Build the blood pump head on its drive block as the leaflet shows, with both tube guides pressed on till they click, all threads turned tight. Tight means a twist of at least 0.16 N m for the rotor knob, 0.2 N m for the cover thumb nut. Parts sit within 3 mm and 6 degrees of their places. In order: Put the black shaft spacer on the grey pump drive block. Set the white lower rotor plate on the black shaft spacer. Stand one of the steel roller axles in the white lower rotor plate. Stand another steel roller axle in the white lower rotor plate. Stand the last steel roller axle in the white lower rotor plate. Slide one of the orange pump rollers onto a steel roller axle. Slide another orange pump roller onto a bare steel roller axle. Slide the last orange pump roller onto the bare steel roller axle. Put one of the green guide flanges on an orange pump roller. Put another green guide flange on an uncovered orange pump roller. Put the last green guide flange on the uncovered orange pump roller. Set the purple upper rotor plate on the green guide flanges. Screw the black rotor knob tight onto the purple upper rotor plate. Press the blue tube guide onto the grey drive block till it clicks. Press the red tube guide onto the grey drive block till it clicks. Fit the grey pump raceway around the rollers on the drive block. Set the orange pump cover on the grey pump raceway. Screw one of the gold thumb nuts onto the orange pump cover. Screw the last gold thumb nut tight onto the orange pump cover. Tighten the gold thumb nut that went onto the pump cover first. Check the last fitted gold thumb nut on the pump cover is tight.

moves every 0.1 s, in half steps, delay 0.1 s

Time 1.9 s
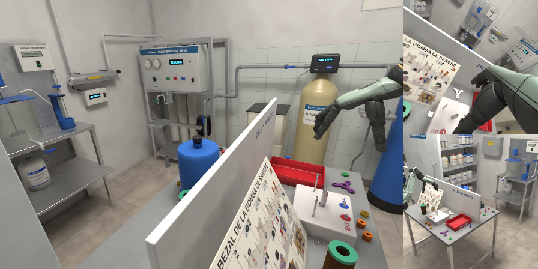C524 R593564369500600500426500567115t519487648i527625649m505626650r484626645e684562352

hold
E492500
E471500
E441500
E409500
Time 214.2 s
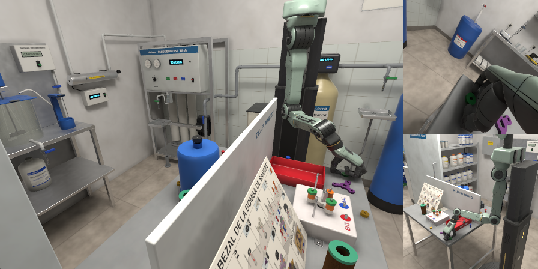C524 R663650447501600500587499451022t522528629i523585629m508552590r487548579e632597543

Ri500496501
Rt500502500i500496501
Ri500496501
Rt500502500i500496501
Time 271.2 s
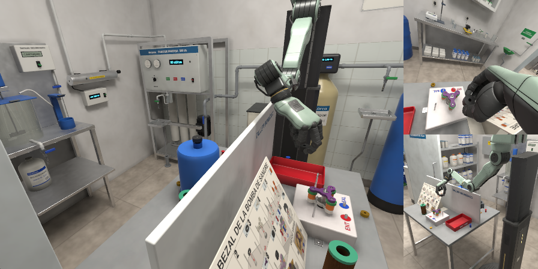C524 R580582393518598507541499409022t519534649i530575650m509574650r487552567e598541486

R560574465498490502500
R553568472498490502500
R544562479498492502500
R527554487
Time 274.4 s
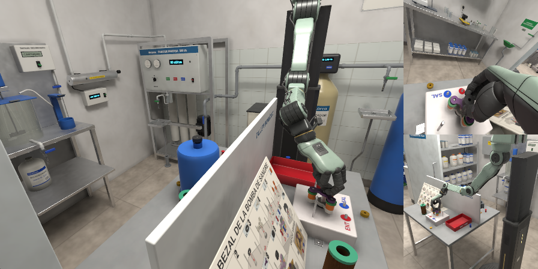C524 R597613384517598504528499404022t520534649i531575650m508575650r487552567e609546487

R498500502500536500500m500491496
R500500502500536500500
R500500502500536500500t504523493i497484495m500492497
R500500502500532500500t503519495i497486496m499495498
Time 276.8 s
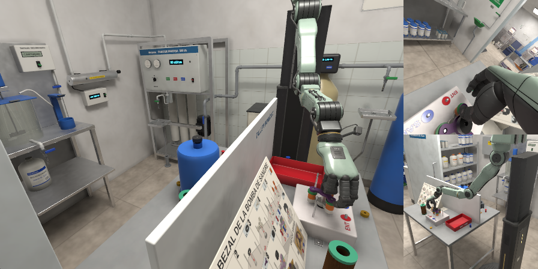C524 R596613372500600500484500401037t526531647i531587650m509587649r487548579e619547485

R480502537t491496501
R498504538t494491501
R512506535t498489502
R525504525t501488502
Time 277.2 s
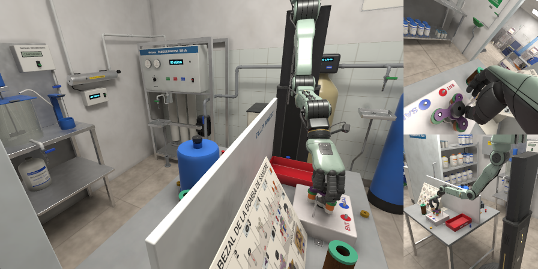C524 R592613378500600499484499401035t514533647i531587650m509587649r487548579e618550490

R534502514t504490502
R534502498t506493501
R532502484t508498501
R523502473t508502500
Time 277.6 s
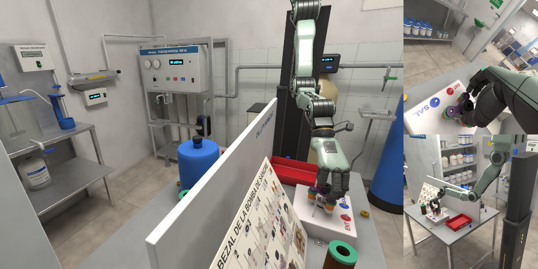C524 R598613380500600500484500401051t514517649i531587650m509587649r487548579e620553494

R508500465t507506500
R494498462t504509500
R480498466t501511499
R465498480t497512499
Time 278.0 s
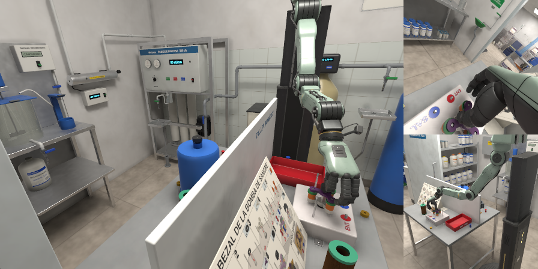C524 R599614373500600500484500401050t526518649i531587650m509587649r487548579e621549488

R458498499t493510499
R462500520t489505499
R474504537t488498500
R495506543t490491501
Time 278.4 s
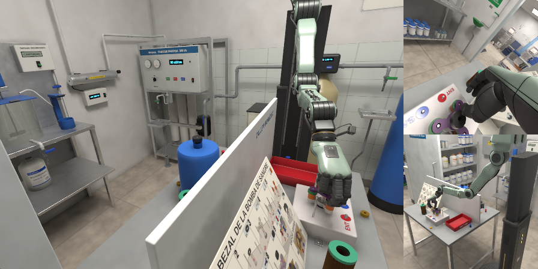C524 R592613374500600500484499401031t522537647i531587650m509587649r487548579e617547486

R515506539t494488502
R527504527t499487502
R534502512t502490501
R534502496t505493501
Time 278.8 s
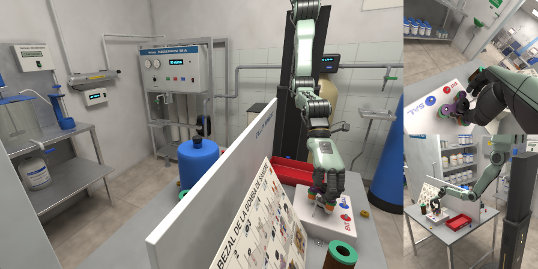C524 R594613381499600499484499401044t512524648i531587650m509587649r487548579e619552493

R532502484t507497501
R523500473t508502501
R508500465t508506500
R494498462t505509499
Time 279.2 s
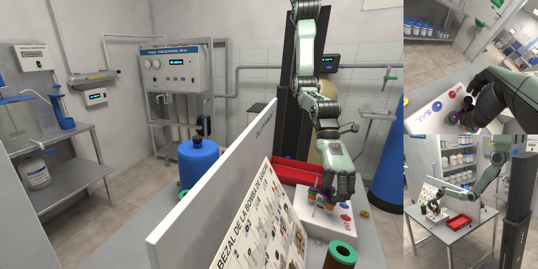C524 R600614377500600500484500401054t519514649i531587650m509587649r487548579e621552492

R480498466t501512499
R463498480t497513499
R456498499t493510499
R462502522t490505499
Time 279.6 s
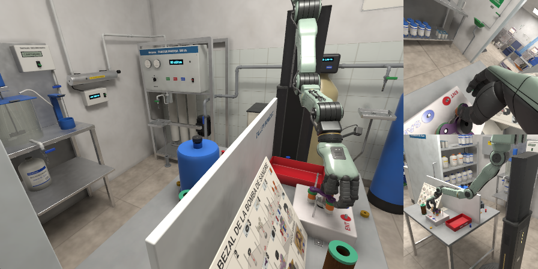C524 R596613371500600500484500401039t529529648i531587650m509587649r487548579e619547485

R474504539t489497500
R495506543t491491501
R514506537t495487502
R529504525t498487502
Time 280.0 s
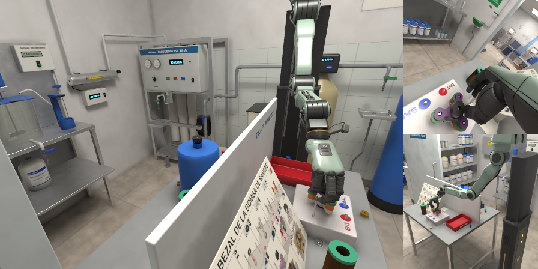C524 R591613378500600499484499401035t515533647i531587650m509587649r487548579e617550490

R534502512t502490502
R536502496t505494501
R532502484t507498501
R521500473t507503500
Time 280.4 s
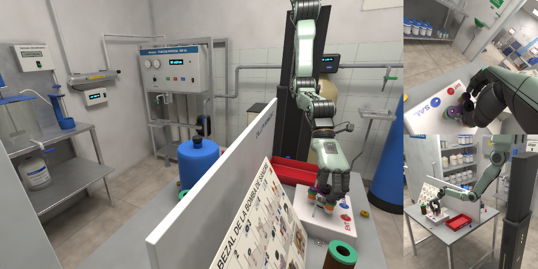C524 R598614380500600500484500401051t515517649i531587650m509587649r487548580e621553494

R506500467t506506500
R492498463t504509500
R478498466t501512499
R463498480t497513499
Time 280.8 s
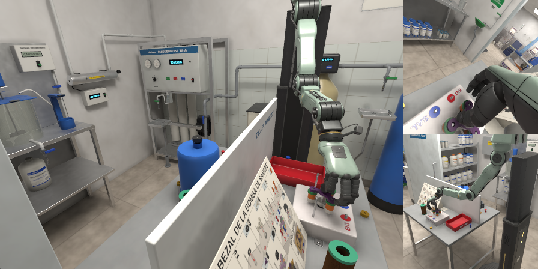C524 R600614374500600500484500401051t526517650i531587650m509587649r487548580e621549488

R458500499t493511498
R462500520t489507499
R474502537t488499500
R493504543t490492501
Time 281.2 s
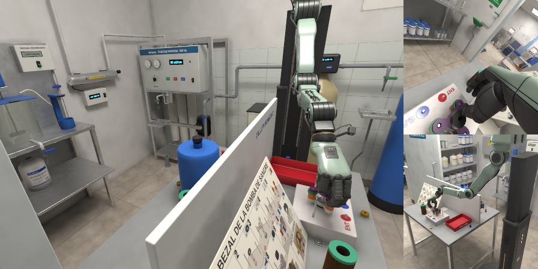C524 R592613374500600499484499401031t522537646i531587650m509587649r487548580e617547486

R513506539t494488502
R527506525t498487502
R532504512t502490501
R523502505t505493501
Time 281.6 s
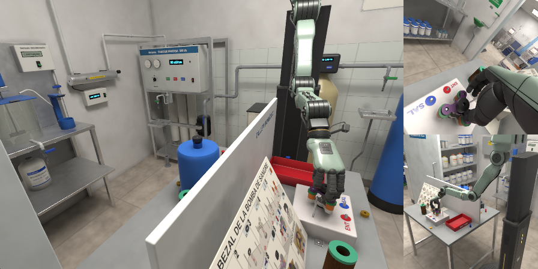C524 R594614381500600499484499401043t511525648i531587650m509587649r487548580e619552493

Rt508497501
R504500500t507500501
Rt506502500
R500500500t504504500
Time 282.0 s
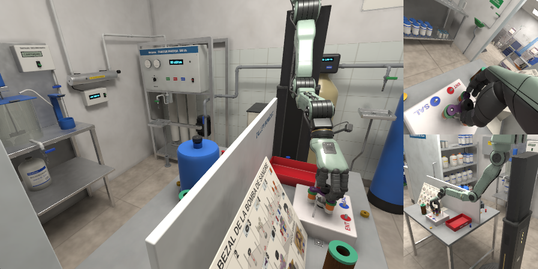C524 R597614381500600500484500401049t519519649i531587650m509587649r487548580e620553494

hold
R500500504t501505500
R501500510t501505500
R502500514t500505499
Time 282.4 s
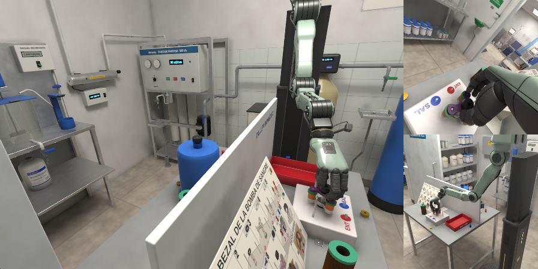C524 R597614382500600500484500401046t521522649i531587650m509587649r487548580e620553495

R502498516
R501498512500488500500t498501500
R501502506500464500500
R498500502500450500500
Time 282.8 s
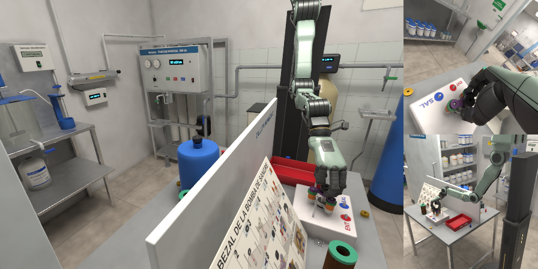C524 R597614384500600500492499400042t520526649i531587650m509587649r487548580e621555498

R498500500502444500500
R498500498502442500500
R500500498500442498500
R500498500500442498500
